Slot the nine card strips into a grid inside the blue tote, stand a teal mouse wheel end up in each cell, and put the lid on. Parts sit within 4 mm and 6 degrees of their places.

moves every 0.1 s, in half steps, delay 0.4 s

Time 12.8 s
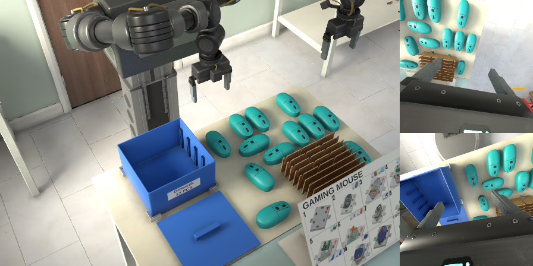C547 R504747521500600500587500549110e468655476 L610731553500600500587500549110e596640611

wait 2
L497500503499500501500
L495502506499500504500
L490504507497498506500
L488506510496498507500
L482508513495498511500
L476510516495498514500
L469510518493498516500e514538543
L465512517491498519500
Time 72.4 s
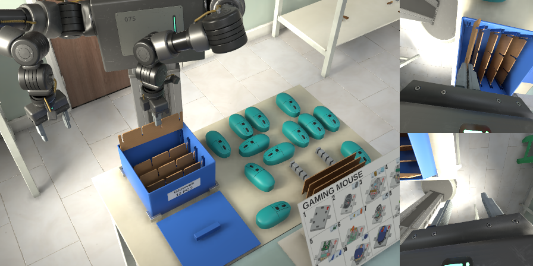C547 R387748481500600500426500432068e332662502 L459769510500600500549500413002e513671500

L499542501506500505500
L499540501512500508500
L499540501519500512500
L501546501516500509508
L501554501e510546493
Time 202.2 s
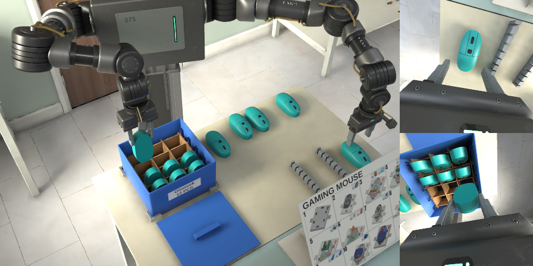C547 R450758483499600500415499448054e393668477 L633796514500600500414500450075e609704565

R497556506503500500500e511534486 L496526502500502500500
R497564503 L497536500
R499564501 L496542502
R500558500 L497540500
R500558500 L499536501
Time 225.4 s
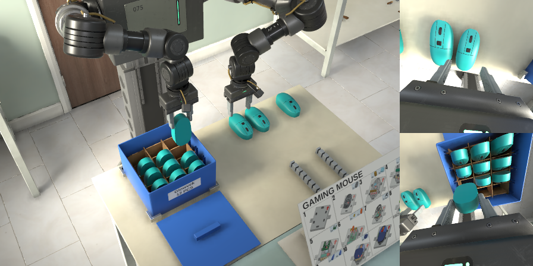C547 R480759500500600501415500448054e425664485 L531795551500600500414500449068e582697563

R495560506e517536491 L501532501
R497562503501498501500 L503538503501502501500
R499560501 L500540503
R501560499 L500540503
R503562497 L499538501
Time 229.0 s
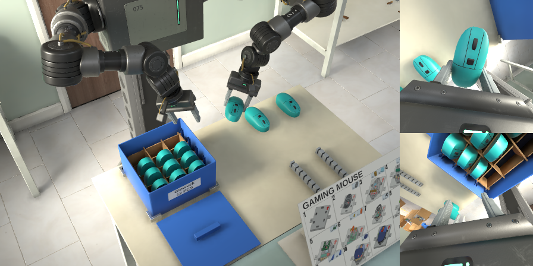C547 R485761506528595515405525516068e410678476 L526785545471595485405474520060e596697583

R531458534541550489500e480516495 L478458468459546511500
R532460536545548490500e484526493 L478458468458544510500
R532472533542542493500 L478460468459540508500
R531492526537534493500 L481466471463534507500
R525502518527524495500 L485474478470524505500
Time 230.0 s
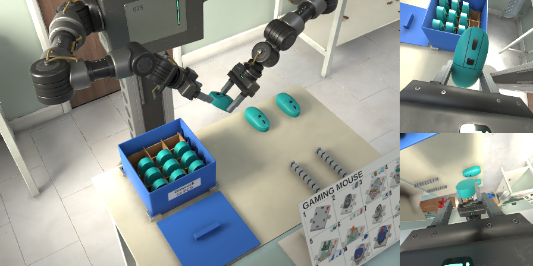C547 R500746521562571532455500589068e401689472 L515766529437571468454500589060e600701595

R526542511501498499500
R537552519 L500500500
R539546520
R527530515
R512514508499500499460
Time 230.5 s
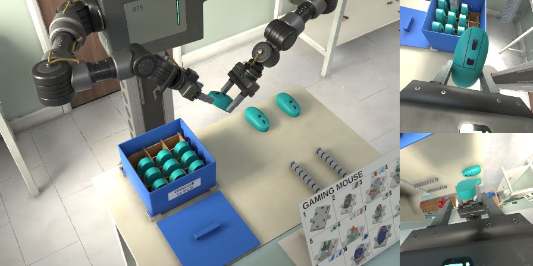C547 R501747522563571532455500589068e402690472 L515765529437571468455500589060e601702595

R501502501499500499460
R497500500500500500460
R499500499500500500460
R501500499500500500490
R501500499500500500490
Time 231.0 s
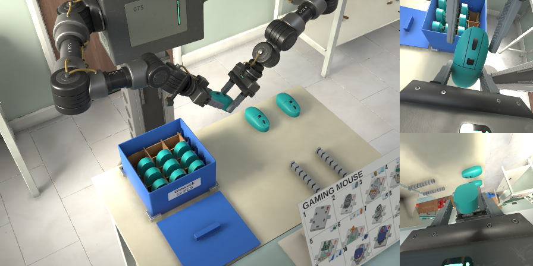C547 R509756525563571533454500589067e411698472 L515765529437571468455500589060e601702595

R500500500500502500490 L499500501500500500519
hold
hold
L500498500
hold
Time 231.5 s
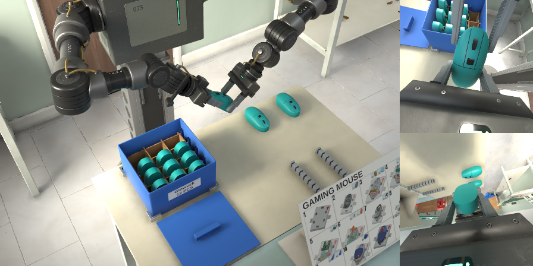C547 R509756525563571533453500589054e411699472 L515765528437571468455500589060e601702595

hold
R500498500500500500500
hold
R496496499 L503498503
R481480491 L520484514
R463464481497498500500 L539472526503498500500
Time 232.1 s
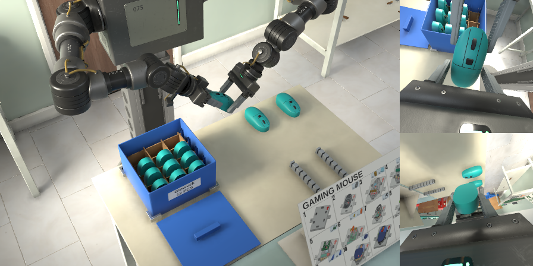C547 R509756525563571532454500589054e411699472 L515765529437571468455500589079e600701595

R444466475482484502500e452448499 L552480538513488498500
R434480471466468504500e456436503 L552500546525476496500
R428492465458458507500e463438507 L547520544537466493500
R428498463458456510500 L538530538544460492500
R425500463459454511500 L534536534545454490500
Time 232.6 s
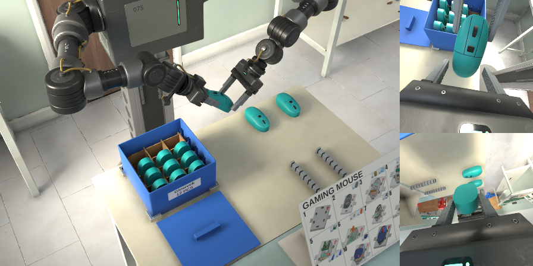C547 R505753523562571532454500589054e407696472 L519763531437571468454499589079e602700600

R425502463461452510500 L531538534542452490500e495482487
R425502466462450511500 L531538537539450487500
R425500466464448512500 L531536537538448486496
R427498464467448515500 L531536537535448486500
R427498461469448515500e479460516 L532534536532448486500
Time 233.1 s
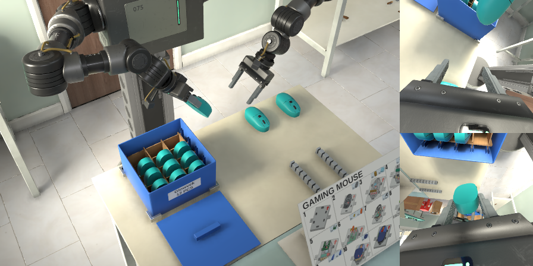C547 R488750515548584525427523564054e397682473 L530767541449582475430478568079e603696606

R425500463471446516500e479460516 L534536534529446484500
R425500463474446516500e482468516 L531538534528444482500
R425498466477446519500e485470513 L528540532526444481500
R427500464478446521500e488472513 L526542530525444479500
R430508464481444520500e493478510 L525546526521444478500
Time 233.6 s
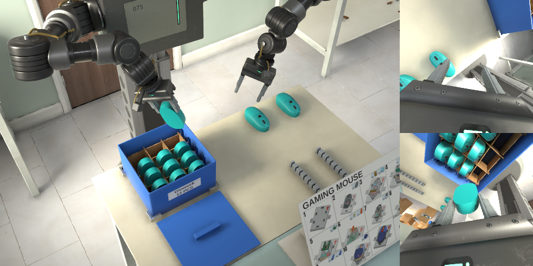C547 R469750505530594516405527518054e390672476 L538776551468593484406472521075e602693603

R435520467484446520500 L521548522518446478500
R453536477489458517500 L515548514512454481500
R476546488492474512500 L509544508508468486500
R490534496497488506500 L506528505504482493500e489512476
R499514499 L502512504
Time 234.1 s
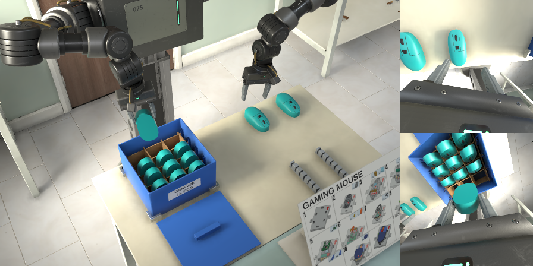C547 R452750497511599506405512472054e386665480 L545785558487599494405486474075e599694593

R500500503500500500500
hold
hold
R499524501 L500510500
R499548504501500501500 L500522500
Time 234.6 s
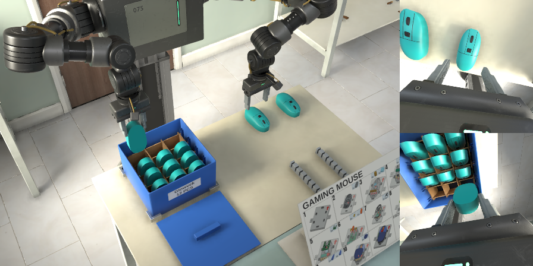C547 R444759492500600501415500447054e388668478 L548796560500600500416500445075e596698584

R497564506503498503500 L499534499500502500500
R499564504e521540484 L499538499
R501562501 L500540500
R501558499 L500540500
R503562497 L499538501
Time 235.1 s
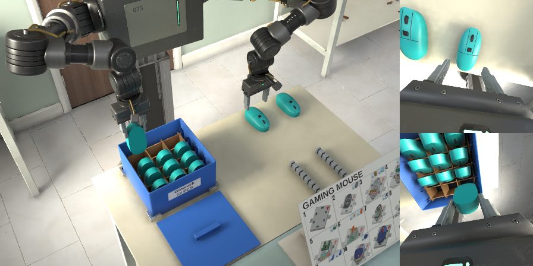C547 R443763493499600500415500447054e389671477 L547797561500600500416500446075e596700583

R501564496 L499534501
R500562497 L500528500
R500552500 L500524500
R500540500 L500520500
R500528500 L501518501500500500500
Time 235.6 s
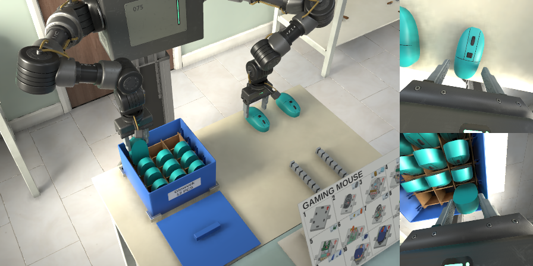C547 R444777494499600501415500447054e394683473 L547806561500600500415500447075e595708582

R500514500
hold
hold
hold
R499500501500500500510 L500500500500500500460
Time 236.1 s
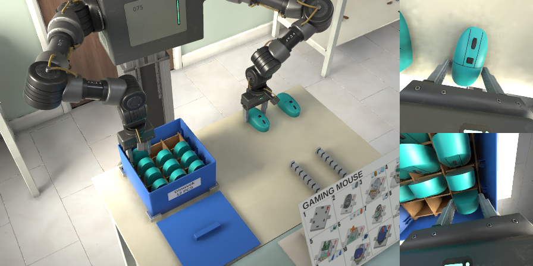C547 R444792493499600501415500447054e396693471 L547814561500600500415500447075e595713582

R499500501500500500504 L500500500500500500460
L500500500500500500460
R500500500
hold
hold
hold
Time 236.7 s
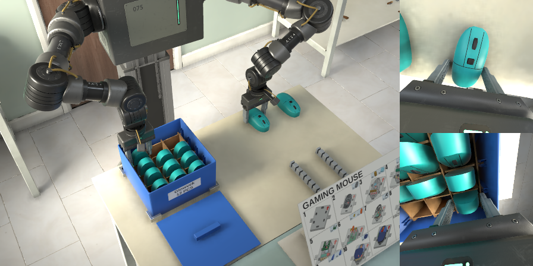C547 R444792493499600501415500447064e396693471 L547814561500600500415500447075e595713582

L500500500500500500460
L499500501500500500490
L499500501500500500490
R500488500 L500484500500500500490
R500468500 L500456500
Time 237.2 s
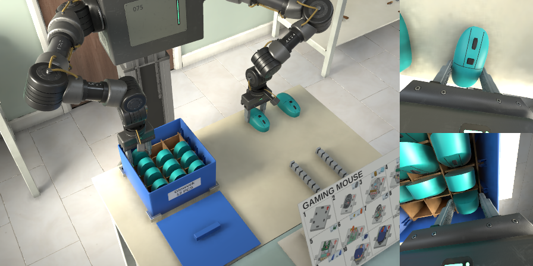C547 R444792493499600501415500447058e396693471 L547814561500600500415500447060e595713582

R500440500501504499500e488450507 L497430497497508503500e509444505
R501416501503514494500e474432514 L493420496495522509500e515438525
R506406505507528490500 L488424492492538514500e520446546
R516408509511544483500 L484430485488548519500e521458553
R533420517516554480510 L475440477484554520500
R552434524519558480500 L468446470481554520500
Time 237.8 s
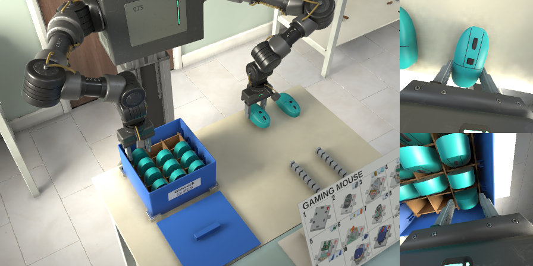C547 R444786493499600502415500447058e395689472 L547807561499600500415499448060e596707583

R569448532522558482500 L463452463477554519500
R578460537525556482500 L462458459475554518500
R580466540526556484500 L458462457472552518500
R580466540529556484500 L456464456471552516500
R580466540532556483500 L455464455469552515500
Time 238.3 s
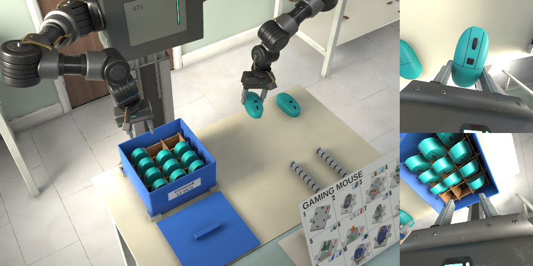C547 R450765496515598509403517483058e384677475 L542790556483598492402482487060e600698594

R579466539533554485500e521512495 L456464456468550514500e499502504
R580466540536552488500e525512496 L456462456464548512500e503502500
R580466540539550487500e528516496 L456462456461548513500e500506500
R580464540541550489500 L455462458459546511500
R579466539542548490500 L458462457458544510500
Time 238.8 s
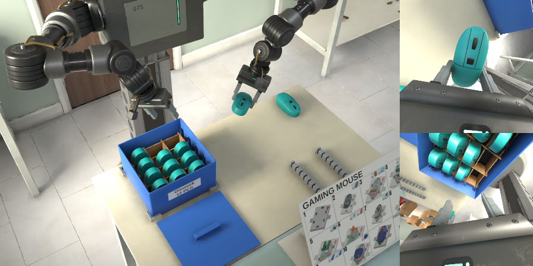C547 R470755506536591519411527536068e388679474 L532780545463591482412472538060e601698597

R573476536542544490500 L459462459459542508500
R562492531538536492500 L463468463462536508500
R543502521527524495500 L472474471470526505500
R520504511513512498500 L485488486484512502500
hold
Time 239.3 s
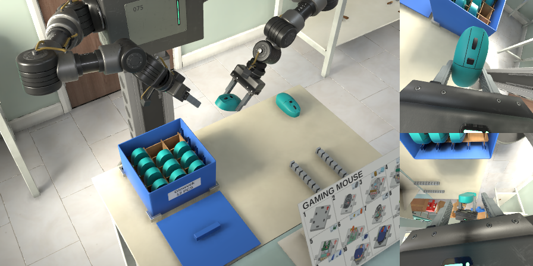C547 R490747516554579528439514578068e396683473 L520770534445579472439485577060e601700596

hold
hold
hold
hold
R513518507500498497500
